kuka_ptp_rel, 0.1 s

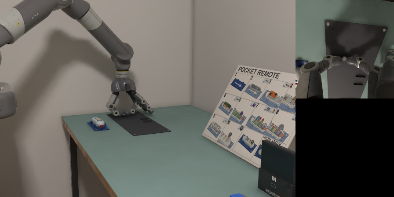R joints -31 52 -10 81 -4 55 4, 650 268 14, 2 0 -100, 100 0 2, 11, tips 0 -19 158, 30 121 160, 0 15 160, -30 121 159. Torso joints 713. Camera 79 -1279 404, 40 90 -19, 91 -41 -1

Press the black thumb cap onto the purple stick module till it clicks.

GRIP(0.0)
